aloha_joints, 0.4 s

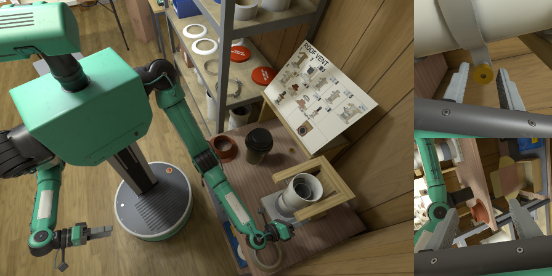R joints -35 3 26 134 80 -88 16, 287 -220 922, 38 81 -44, -22 -38 -90, 68. L joints 37 1 -13 45 -83 -78 166, 759 395 912, 34 94 0, 37 -13 92, 38. Torso joints 735. Base. Camera 665 -17 1813, -43 35 -83, 65 76 -1
[0.645, 0.012, -0.219, 0.794, -1.457, -1.369, 2.889, 0.35, -0.611, 0.046, 0.451, 2.331, 1.394, -1.529, 0.279, 0.62, 0.735, 0.000, 0.000, 0.000]

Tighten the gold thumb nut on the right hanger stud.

[0.644, 0.012, -0.219, 0.795, -1.457, -1.370, 2.886, 0.13, -0.611, 0.046, 0.451, 2.331, 1.394, -1.529, 0.279, 0.62, 0.735, 0.000, 0.000, 0.000]
